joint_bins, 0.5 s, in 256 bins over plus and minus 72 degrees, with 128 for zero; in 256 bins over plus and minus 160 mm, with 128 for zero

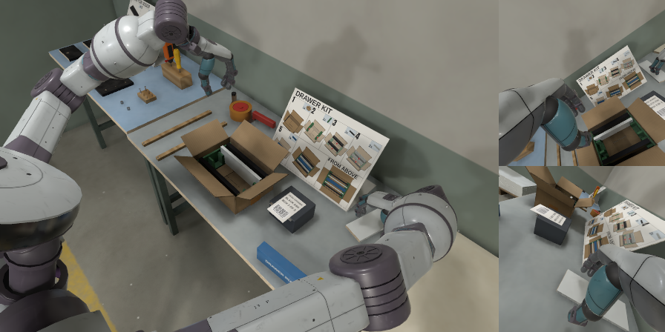R joints 118 21 -135 41 -10 59 92, 927 -188 67, -1 2 -100, 19 98 2, 88, tips 21 3 153, 29 112 155, 6 112 154. L joints 106 60 -52 109 71 -95 41, 706 325 434, -3 0 -100, -100 0 3, 47, tips 21 -25 153, 30 -91 154, 6 -92 154. Torso joints 463. Base. Camera 191 -437 1009, 45 54 -71, 76 -65 0

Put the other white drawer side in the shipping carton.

133 132 127 138 127 123 129 189 128 128 128 128 128 128 128 128 128 128 130 129 132 129 127 130 100 128 128 128 128 128 128 128 128 128 128 201 127 128
